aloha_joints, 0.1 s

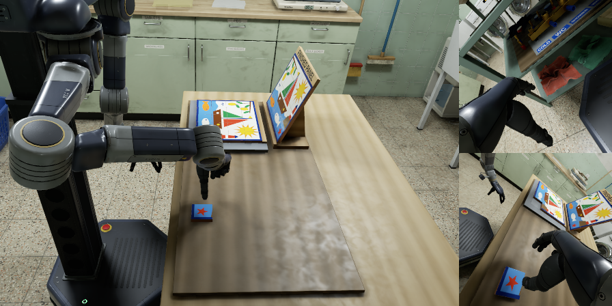R joints 82 80 -107 101 114 -60 -73, 371 -263 902, 0 1 -100, 16 99 1, 64, tips 15 7 124, 24 86 126, 7 86 126, -10 41 66, -22 39 60. L joints 72 -15 31 50 52 -60 -139, 104 289 506, 0 0 -100, -100 0 0, 96, tips 15 12 123, 21 -106 124, 4 -106 125, -13 -107 122, -28 -104 102. Torso joints 604. Base. Camera 363 -1001 1541, 7 81 -59, 100 -5 5
[1.258, -0.257, 0.540, 0.870, 0.911, -1.054, -2.429, 1.00, 0.015, 0.012, 0.123, 0.021, -0.106, 0.124, 0.004, -0.106, 0.125, -0.013, -0.107, 0.122, -0.028, -0.104, 0.102, 1.427, 1.399, -1.864, 1.760, 1.987, -1.039, -1.280, 0.67, 0.015, 0.007, 0.124, 0.024, 0.086, 0.126, 0.007, 0.086, 0.126, -0.010, 0.041, 0.066, -0.022, 0.039, 0.060, 0.604, 0.000, 0.000, 0.000]

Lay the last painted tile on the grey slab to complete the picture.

[1.258, -0.259, 0.538, 0.874, 0.912, -1.055, -2.426, 1.00, 0.015, 0.012, 0.123, 0.021, -0.106, 0.124, 0.004, -0.106, 0.125, -0.013, -0.107, 0.122, -0.028, -0.104, 0.102, 1.449, 1.388, -1.871, 1.674, 2.025, -1.155, -1.484, 0.67, 0.015, 0.008, 0.125, 0.024, 0.086, 0.126, 0.007, 0.086, 0.126, -0.010, 0.041, 0.066, -0.021, 0.039, 0.060, 0.603, 0.000, 0.000, 0.000]
